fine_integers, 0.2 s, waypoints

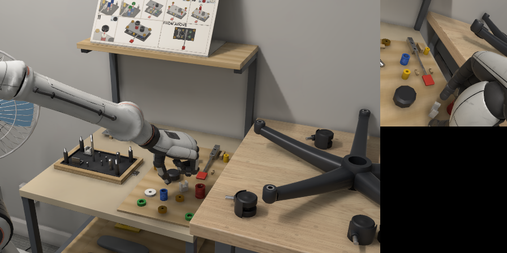R 528 -261 69, 20 3 -98, 77 -63 14, 25, tips 21 34 177, 21 98 178, 9 61 105, -14 57 94, -30 55 84. Base. Camera -494 -786 785, 81 39 -44, 43 -90 1
52811,-26077,6921,27668,13258,2951,2477,2112,3380,17703,2135,9826,17846,912,6149,10516,-1434,5724,9375,-3010,5549,8434,0,0,0

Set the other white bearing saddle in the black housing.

52675,-26224,6783,27443,13237,1736,2457,2127,3377,17700,2111,9849,17843,890,6188,10420,-1443,5722,9380,-3065,5567,8362,-19,45,-8
